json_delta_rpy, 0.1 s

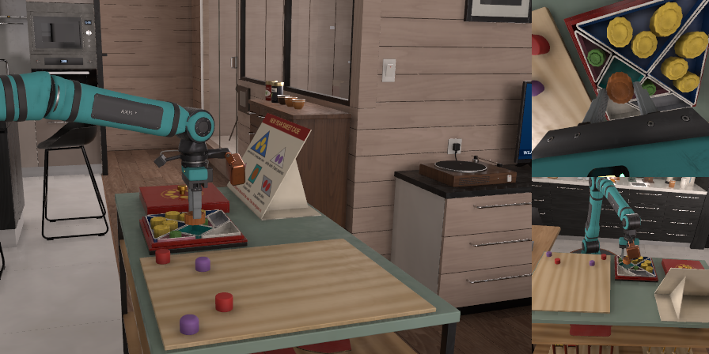R 639 386 86, 0 0 -100, -20 98 0, 46. Camera 666 -1063 512, 10 97 -23, 99 -10 1

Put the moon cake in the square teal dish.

{"arm": {"position": {"x": -0.9, "y": 0.0, "z": -6.5}, "grip": 0.40}}
